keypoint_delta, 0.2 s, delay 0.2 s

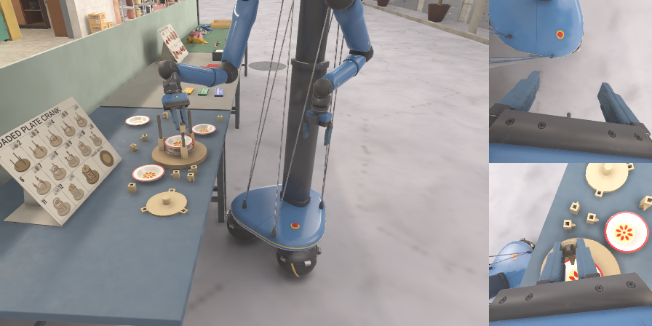R -236 515 1172, 25 82 -51, -90 0 -44, 22. L 316 618 1288, 0 100 0, 73 0 -68, 94. Base. Camera 681, 1 50 87, 100 -1 0

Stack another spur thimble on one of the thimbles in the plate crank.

R499556500495500496506499502 L500500500 B500500500
